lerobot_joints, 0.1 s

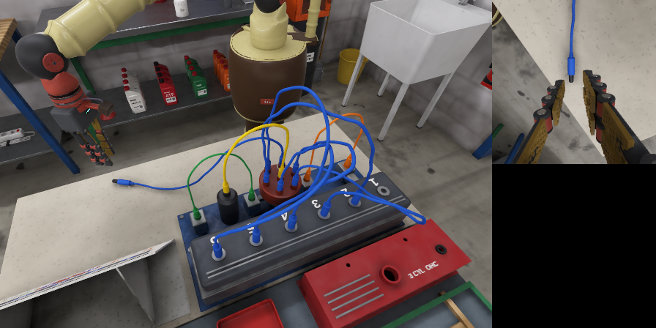R joints 35 52 25 26 0 76 60, 710 -465 145, 0 0 -100, 100 -8 0, 27. Torso joints 250. Base. Camera 1178 -51 659, -65 -4 -76, -3 100 -2
{"j1.pos": 34.5, "j2.pos": 51.8, "j3.pos": 25.0, "j4.pos": 26.2, "j5.pos": 0.2, "j6.pos": 76.4, "j7.pos": 60.3, "grip.pos": 20, "t1.pos": 250.2, "forward.pos": 0.0, "left.pos": 0.0, "turn_left.pos": 0.0}

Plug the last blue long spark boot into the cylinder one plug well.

{"j1.pos": 34.5, "j2.pos": 51.5, "j3.pos": 25.3, "j4.pos": 26.3, "j5.pos": 0.2, "j6.pos": 75.9, "j7.pos": 60.3, "grip.pos": 20, "t1.pos": 250.2, "forward.pos": -0.1, "left.pos": 0.1, "turn_left.pos": 0.0}
